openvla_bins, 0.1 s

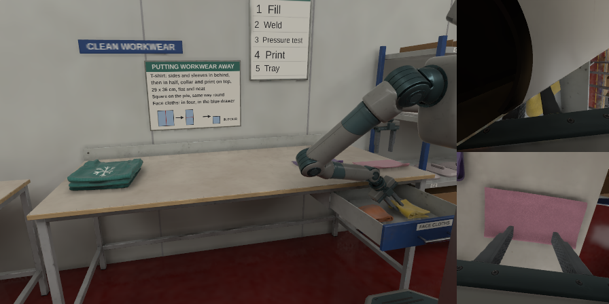R 873 -11 1569, 2 97 25, 98 -7 20, 80. L 832 267 1366, 71 64 31, 68 -74 -3, 24. Base. Camera 1285, -2 -97 -24

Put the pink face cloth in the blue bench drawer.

128 128 128 128 128 128 160 125 124 127 128 128 128 47 128 128 128
